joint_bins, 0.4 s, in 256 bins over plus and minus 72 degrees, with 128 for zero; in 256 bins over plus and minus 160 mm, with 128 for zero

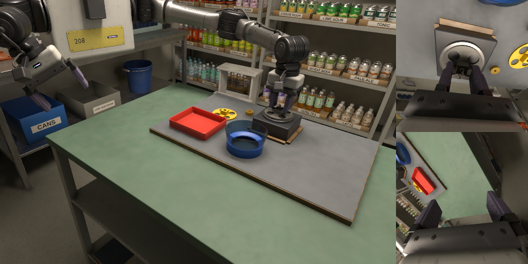R joints 80 68 -74 130 92 -71 79, 421 -235 203, 20 39 -90, -26 -86 -44, 94. L joints 82 33 -83 55 83 -89 123, 682 316 109, 0 0 -100, -98 -19 0, 36. Torso joints 378. Base. Camera 1090 -397 468, -64 57 -51, 66 75 2

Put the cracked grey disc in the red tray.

128 128 128 128 128 128 128 255 127 128 128 128 127 129 129 98 128 128 128 128
